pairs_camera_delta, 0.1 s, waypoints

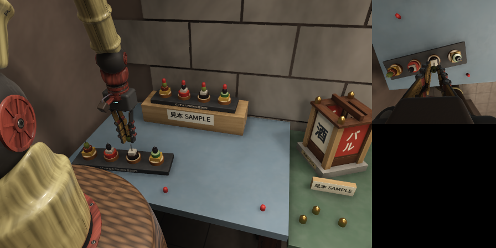R -195 41 922, 5 81 59, 93 17 -31, 17. Base. Camera 685, -5 -81 -58

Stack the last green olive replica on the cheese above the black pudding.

position x=+1 y=+6 z=+4 rotation rx=-0.2 ry=-0.1 rz=-0.2 grip=-3 | base forward=+1 left=+0 turn_left=+0.0
